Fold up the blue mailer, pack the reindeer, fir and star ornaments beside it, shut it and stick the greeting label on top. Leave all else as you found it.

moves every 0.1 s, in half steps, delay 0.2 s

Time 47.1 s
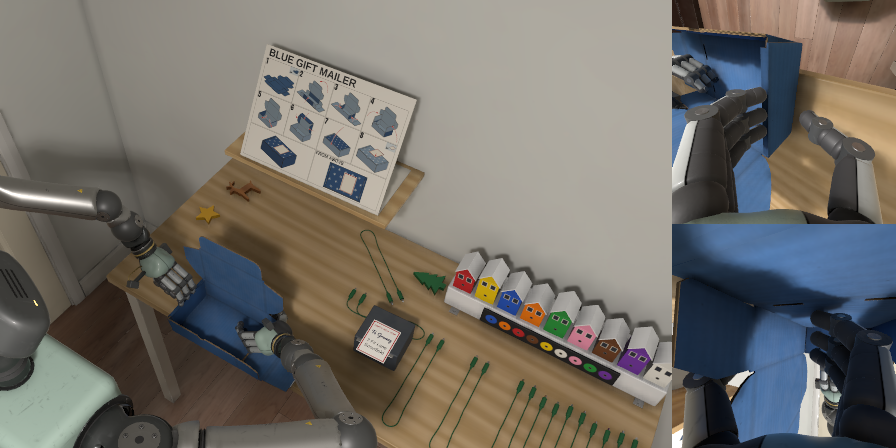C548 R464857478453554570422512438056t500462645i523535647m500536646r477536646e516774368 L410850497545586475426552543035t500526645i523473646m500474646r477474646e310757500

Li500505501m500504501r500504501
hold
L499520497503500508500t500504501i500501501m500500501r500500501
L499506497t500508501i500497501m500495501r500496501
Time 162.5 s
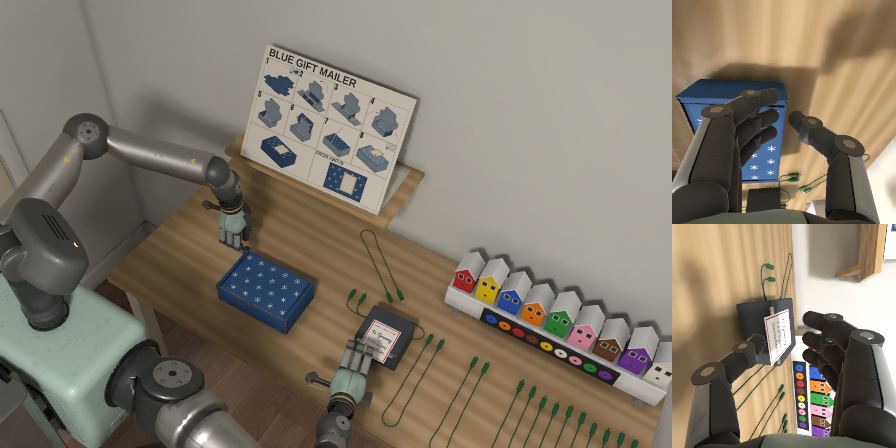C548 R527838443524533591518406530038t500471645i523528646m500527647r477527647e504759325 L450837533507599509549489586009t500513643i523487646m500487646r477486646e376731515

R496496498
hold
hold
L500502500
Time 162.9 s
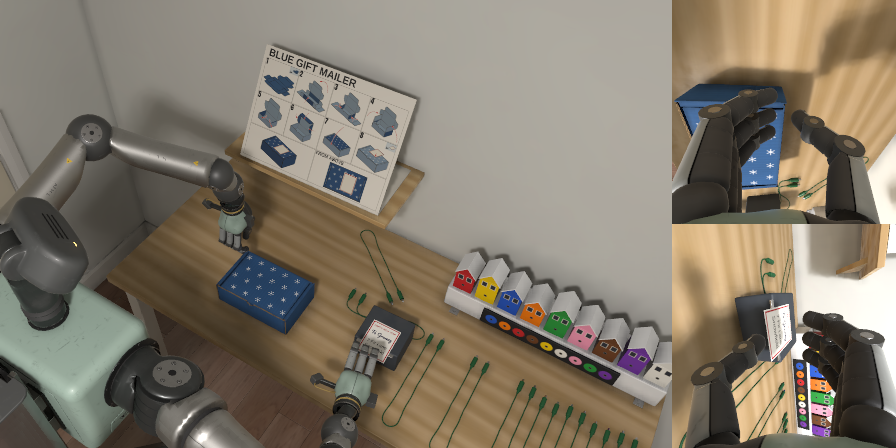C548 R529839443524533591518406530038t500471645i523528646m500527647r477527647e504759325 L449837533506599511549488586015t500517645i523484646m500484647r477484647e377731514

hold
L497502501
hold
hold
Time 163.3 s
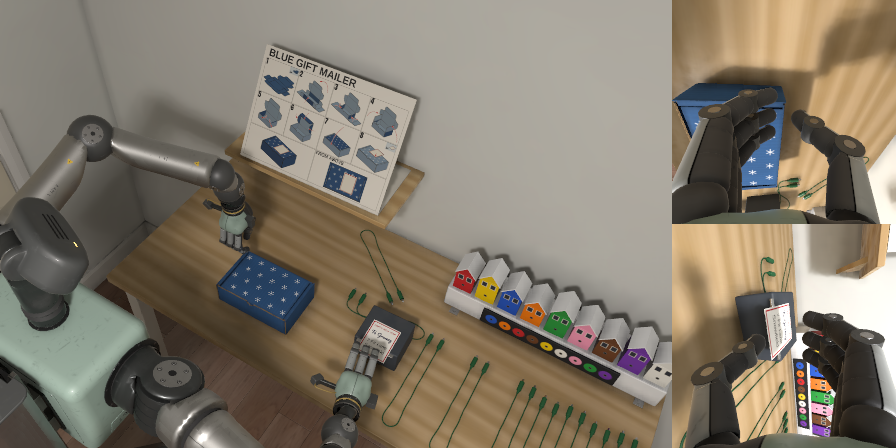C548 R529839442524533591518406530038t500471645i523528646m500527647r477527647e504759325 L450837533506599511549488586015t500517645i523484646m500484647r477484647e378731514

L496498498
R502508501509500495500t500504500i500497500m500496500r500496500
R507526503522500486500t500507500i500494500m500493500r500493500
R512540508530500483500t500510500i500491500m500490500r500490500
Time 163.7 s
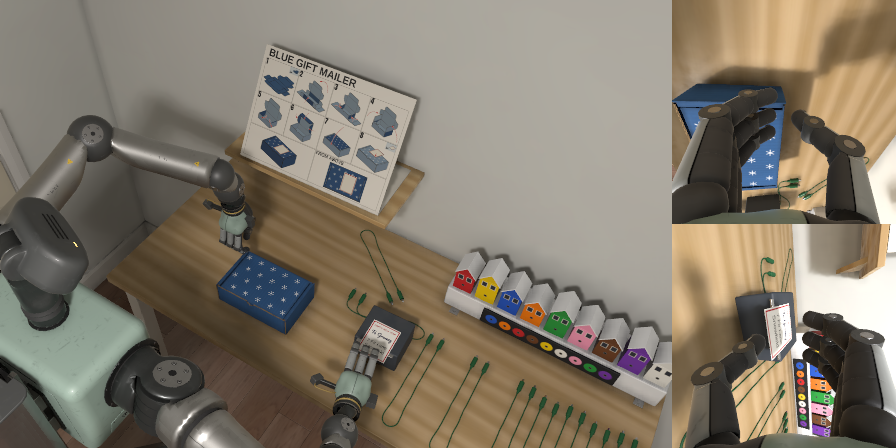C548 R529839443524533591518406530038t500471645i523528646m500527647r477527647e504759325 L450837533506599511549488586015t500517645i523484646m500484647r477484647e377731514

R518540513531500481500t500505500i500496500m500495500r500495500e554574607
R516526523525500485500t500505500i500496500m500495500r500495500e533568581
R513512530t500501500i500501500m500499500r500499500e514544546
R512498527t500506498i500497499m500497499r500497499e504520520
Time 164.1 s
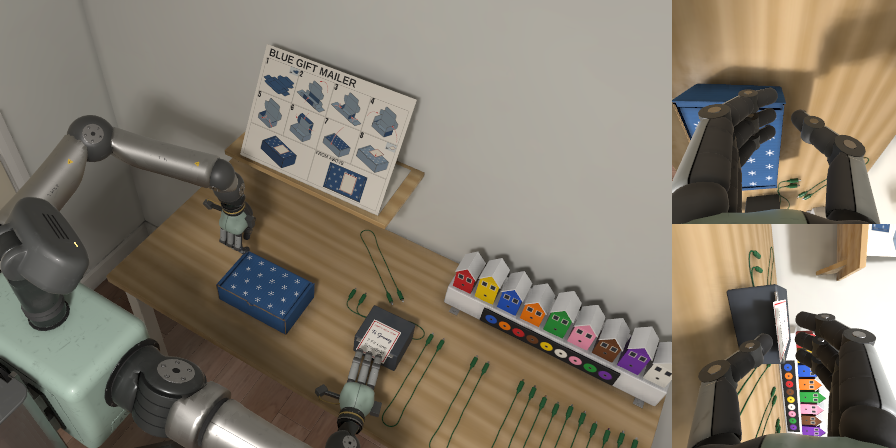C548 R532847445526511596505401510022t500479645i523521646m500519647r477519647e514770342 L450837533506599511549488586015t500517645i523484646m500484647r477484647e377731514

Rt500501500i500499500m500499500r500499500
R499498502500500500500
Rt500506498i500498500m500497499r500497499
Rt500500501i500500501m500499500r500499500
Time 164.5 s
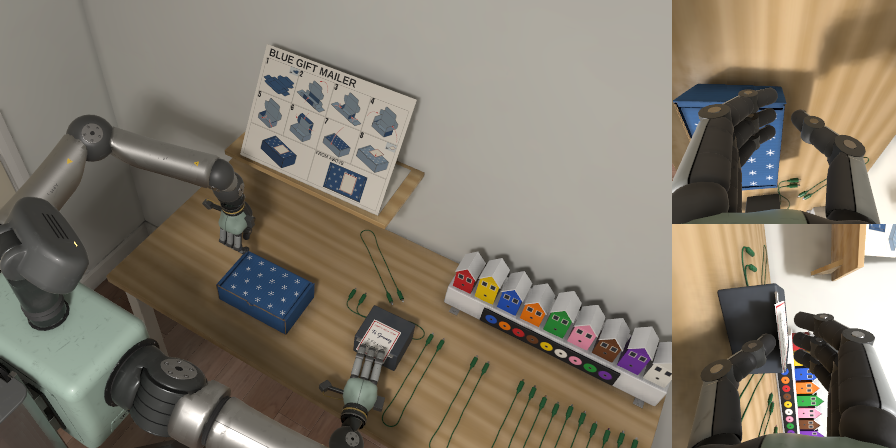C548 R534847450526507596503400506017t500482644i523519646m500517646r477517646e516776348 L449837533506599511549488586015t500517645i523484646m500484647r477484647e377731514

Rt500500501
Rt500498501i500498500
R496496500m500501500
hold
Ri500499500
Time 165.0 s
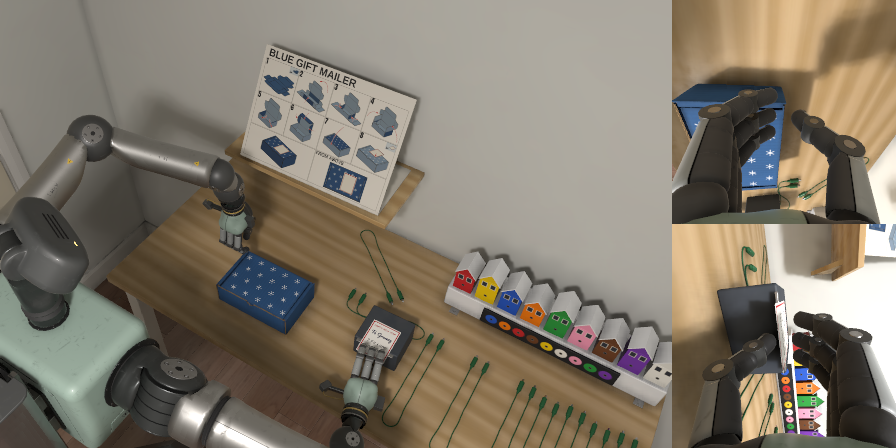C548 R535847450526507596503400506016t500482645i523518647m500516646r477516646e516776348 L450837533506599511549488586015t500517645i523484646m500484647r477484647e377731514

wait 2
Rt500504500i500497500m500497500r500497500
Rt500505500i500495500m500496500r500495500
Rt500505500m500496500
Rt500505500i500495500m500496500r500495500
Rt500505500i500495500m500496500r500495500
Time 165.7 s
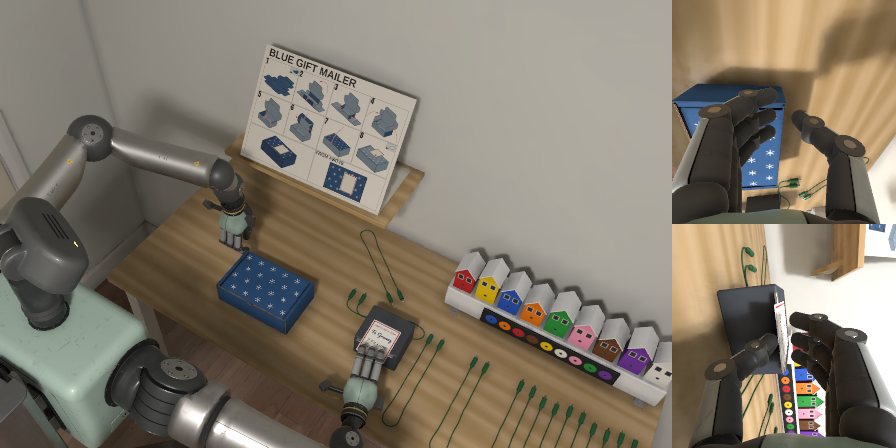C548 R534847450526507596503400506011t500485645i523514647m500514646r477513646e516776348 L450837533506599511549488586015t500517645i523484646m500484647r477484647e377731514

Rt500505500i500495500m500496500r500495500
Rt500505500i500495500m500495500r500495500
Rt500505500i500495500m500495500r500495500
Rm500495500r500499500
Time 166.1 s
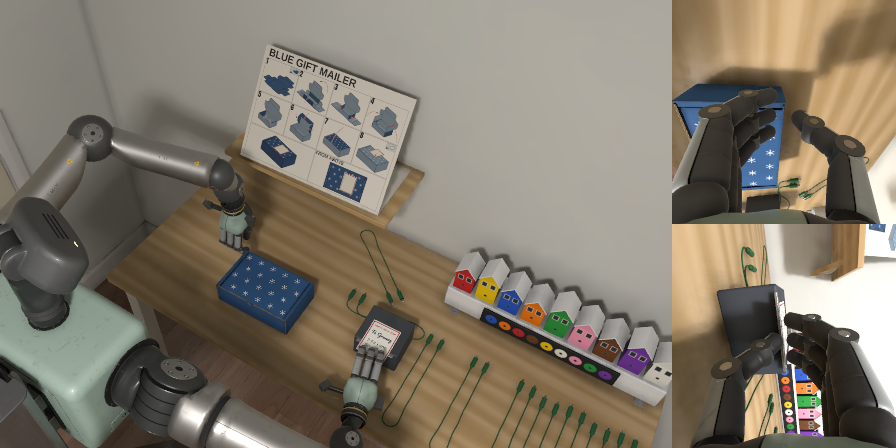C548 R534847450526507596503400506002t500490645i523509647m500510646r477508647e516776348 L450837533506599511549488586015t500517645i523484646m500484647r477484647e377731514

Rt500504498i500498499m500499499r500498499
Rt500512494i500495497m500496498r500494497
Rt500519489i500491495m500492496r500489495
Rt500520488i500489494m500491495r500488494
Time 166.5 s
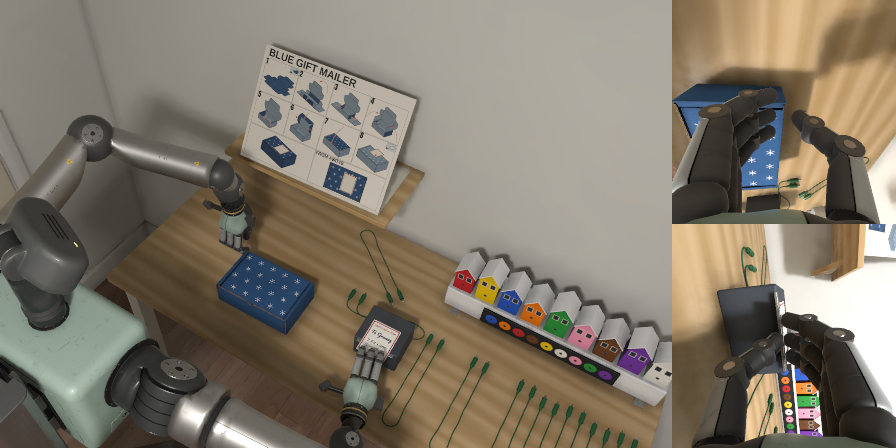C548 R534847450526507596503400506000t500492646i523506647m500507647r477507647e516776348 L450837533506599511549488586015t500517645i523484646m500484647r477484647e377731514

R494496493t500518490i500491496m500490496
R490494480t500517490m500489495
R485486471
R481472469497500501500i500493497
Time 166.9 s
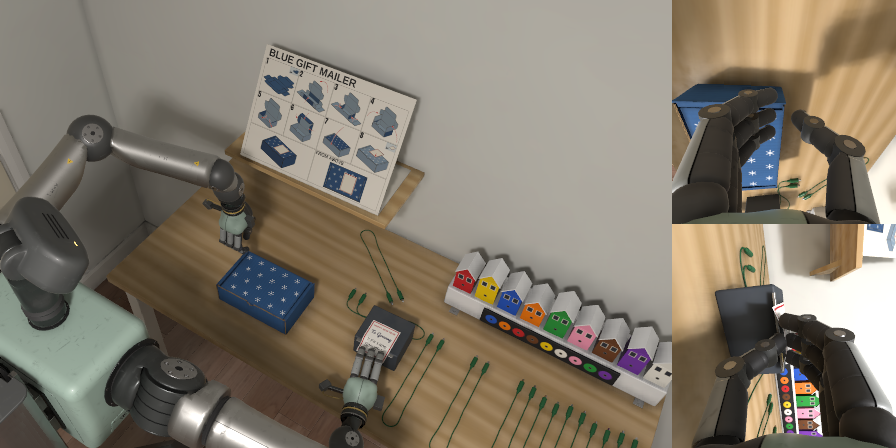C548 R534846450526506596503400506000t500495644i523504645m500508646r477505646e516776348 L450837533506599511549488586015t500517645i523484646m500484647r477484647e377731514

R483454470t500513492i500496498m500486493r500496498
R484438473497500501500t500510494i500498499r500499500
R482434476t500510495i500498499m500482492r500499500
R483436479497498501500t500509495
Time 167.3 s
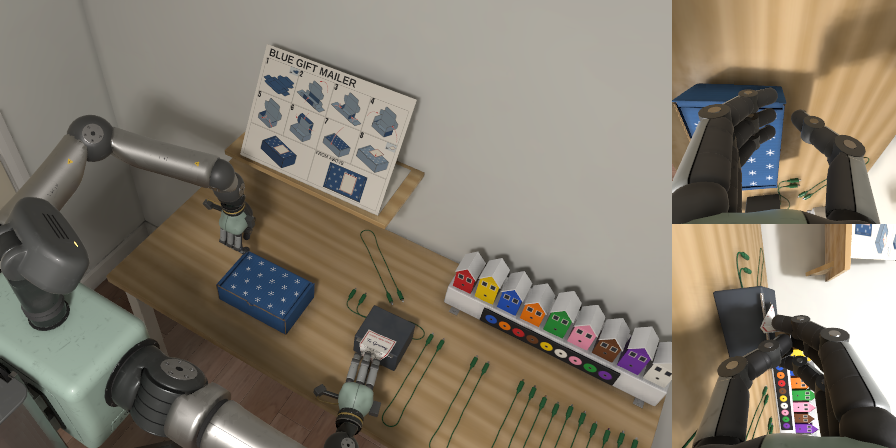C548 R531839443527508596504400507000t500500641i523498643m500511647r477496642e513770341 L450837533506599511549488586015t500517645i523484646m500484647r477484647e377731514

R488454483m500481491
R494476493
R498494499
hold
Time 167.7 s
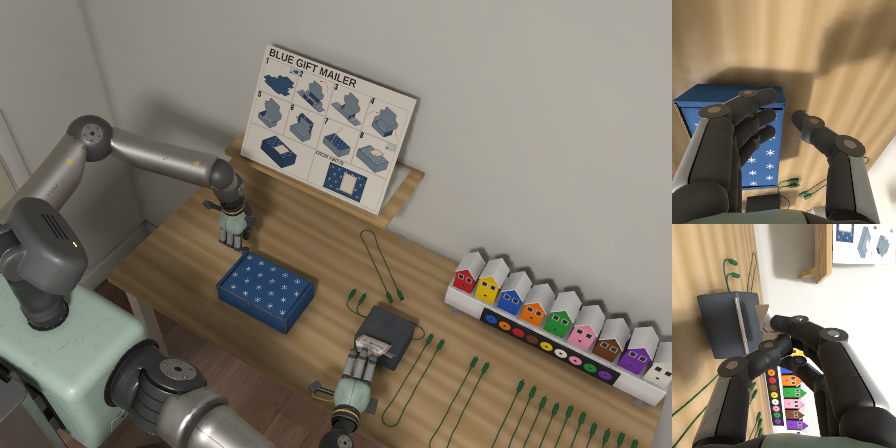C548 R528828439526510596505401509000t500499642i523496642m500511647r477495642e507759329 L449837533506599511549488586015t500517645i523484646m500484647r477484647e377731514

hold
hold
R470496530499500502500
R446494563
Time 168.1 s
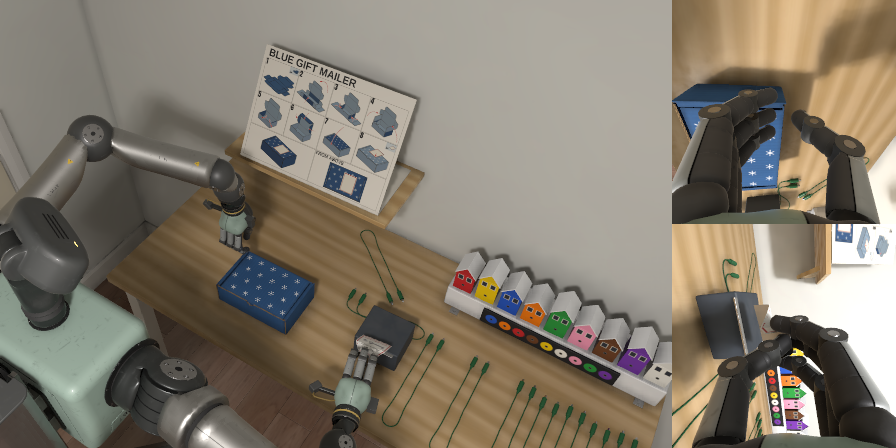C548 R529828439526510596505401509000t500499642i523496642m500511647r477495642e507758329 L450837533506599511549488586015t500517645i523484646m500484647r477484647e377731514

R433492583497500501500t500509496m500480490
R424492593
R421490594497500501500 L496498498
R421492594497502503500
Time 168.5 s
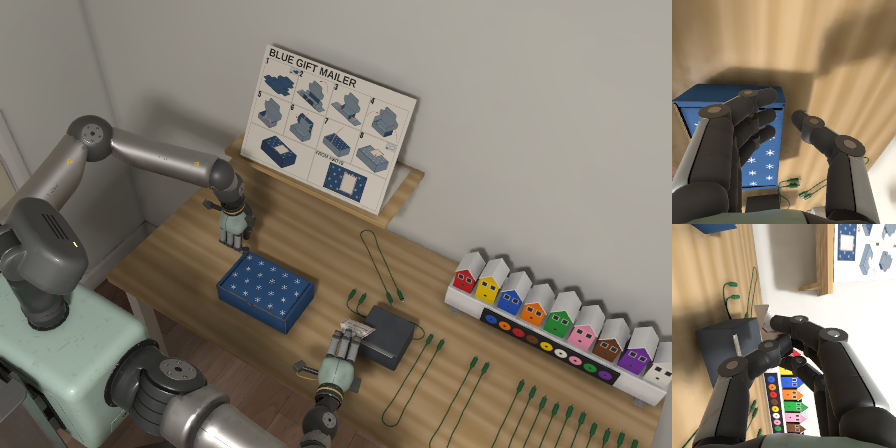C548 R518827453526511596506401510000t500499642i523496642m500511647r477495642e510763334 L450837533506599511549488586015t500517645i523484646m500484647r477484647e377731514

R421492594e532560592
R419492595497500503500i500499500m500479489e525562607 L496498498
R420492595e519560617
R422492592497500501500 L496498500
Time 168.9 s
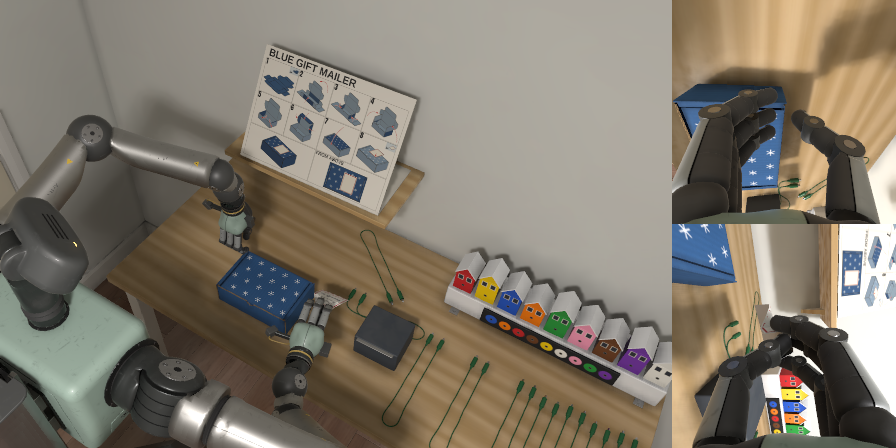C548 R501826475526513596507401512000t500499642i523496642m500511647r477495642e517776351 L449837533506599511549488586015t500517645i523484646m500484647r477484647e377731514

R420492595497500501500
R422492592497500503500
R432492579e482540606 L496498498
R445494562497500501500t500508496m500478489r500499500e481526588
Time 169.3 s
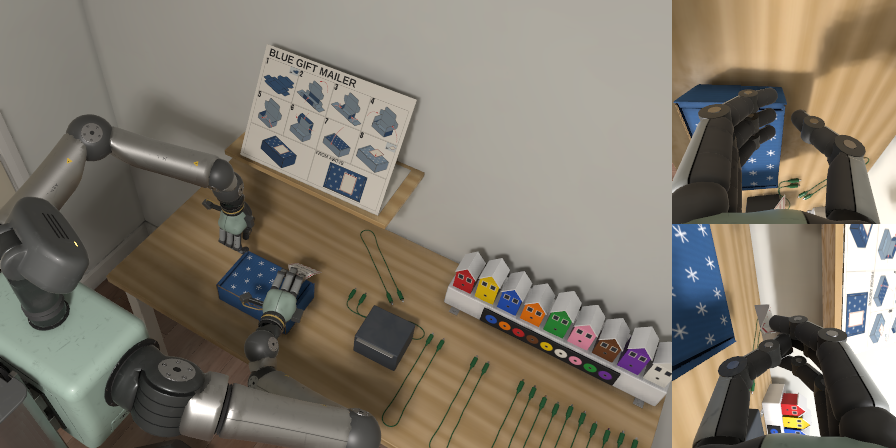C548 R484825496526515595508401514000t500499642i523495642m500511647r477495642e519789377 L449837533506599511549488586015t500517645i523484646m500484647r477484647e377731514

R469496534 L496496498
hold
hold
R499498497
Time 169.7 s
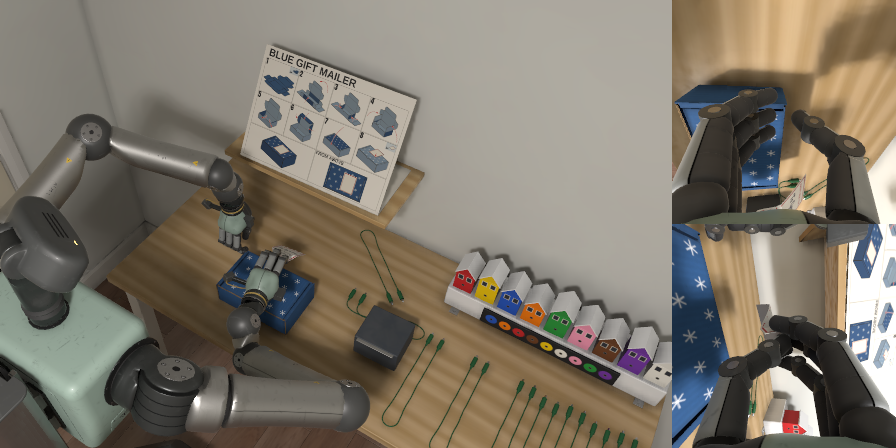C548 R475824507526517595509402515000t500499642i523495642m500510647r477495642e515796395 L449837533506599510549488586015t500517645i523484646m500484647r477484647e377731514

Rt500508497m500477488
hold
L496500500
R496498498
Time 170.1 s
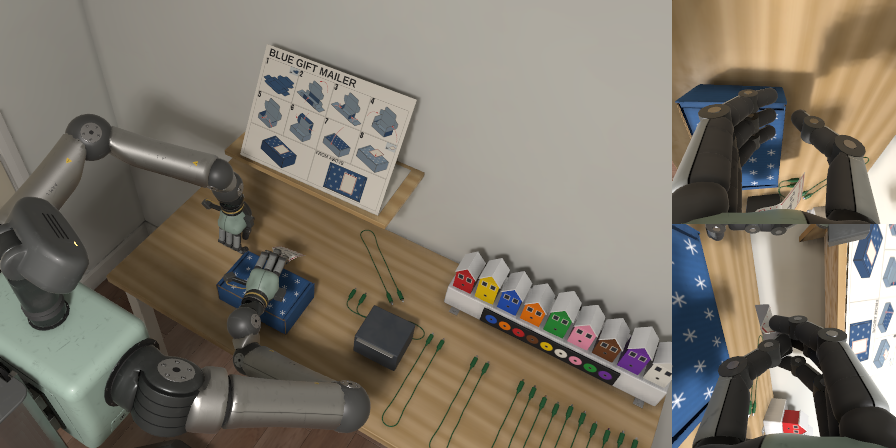C548 R475824507526517595509402515000t500499642i523495642m500510647r477494642e515796394 L449837533506599511549488586015t500517645i523484646m500484647r477484647e377731514

L496498500
hold
Ri500499500m500476487r500499500
hold
R492508490497500501500 L498498499
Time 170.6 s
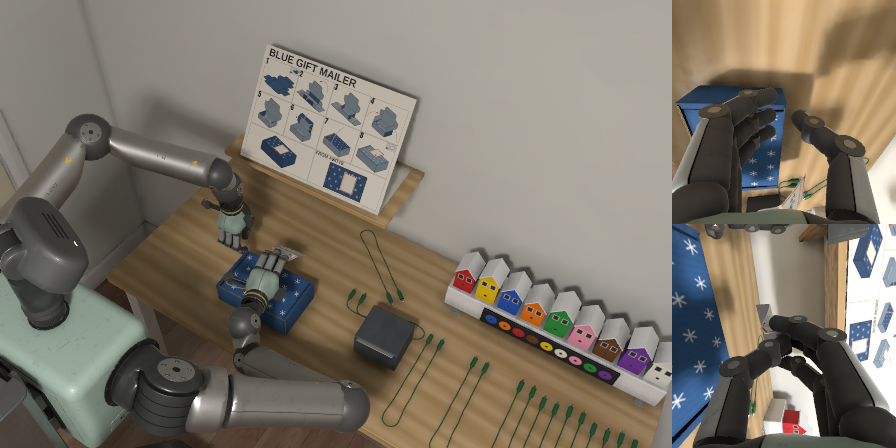C548 R475824507526517595509402515000t500499643i523495642m500510647r477494642e515796394 L449837533506599511549488586015t500517645i523484646m500484647r477484647e377731514

R483524475491500505500 L501498498
R477536463485500508500 L519500487
R476538460482500509500 L547500469
R477540463482500511500 L574500455
